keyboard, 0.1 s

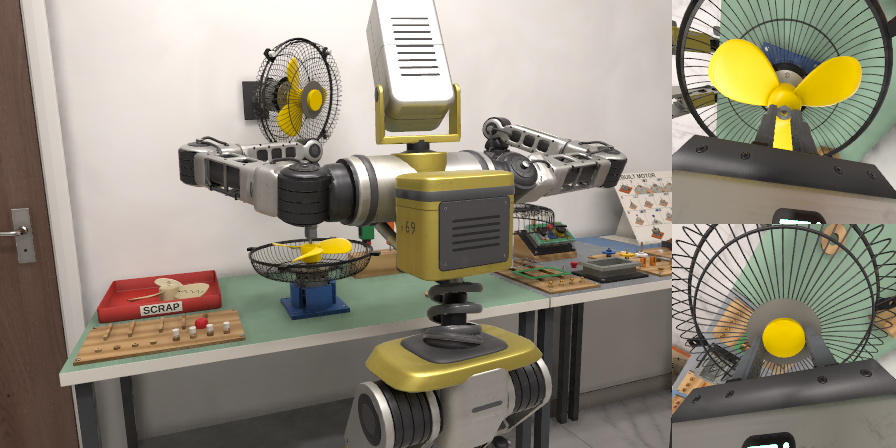R 442 170 1309, 0 100 0, -95 0 31, 54. L -72 210 1185, 0 100 0, -37 0 93, 21. Base. Camera 407, -1 16 99, 100 4 0

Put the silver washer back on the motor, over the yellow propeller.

R> x10 L> f2 q4 x21
